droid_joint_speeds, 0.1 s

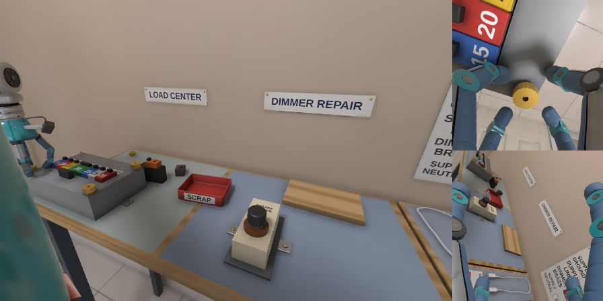R joints 19 54 -3 106 136 -70 25, 402 -236 1166, 3 100 -7, 100 -3 5, 126, tips 0 -73 123, 72 0 123, 0 72 123, -72 0 123. L joints 35 121 -110 90 -31 34 -152, 64 732 927, -1 -1 -100, 2 -100 1, 50, tips 0 32 123, 31 0 123, 0 -32 123, -31 0 123. Torso joints 521. Base. Head 48 22. Camera 138 69 1152, 62 69 -37, 74 -67 0

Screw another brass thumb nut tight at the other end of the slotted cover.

[0.00, 0.00, 0.00, 0.00, 0.00, 0.00, 0.00, 0.00, 0.000, 0.000, 0.000, 0.000, 0.000, 0.000, 0.000, 0.000, 0.000, 0.000, 0.000, 0.000, 0.00, 0.00, 0.00, 0.00, 0.00, 0.00, 0.00, 0.56, 0.000, 0.000, 0.000, 0.000, 0.000, 0.000, 0.000, 0.000, 0.000, 0.000, 0.000, 0.000, 0.000, 0.000, 0.000, 0.00, 0.00, 0.00]
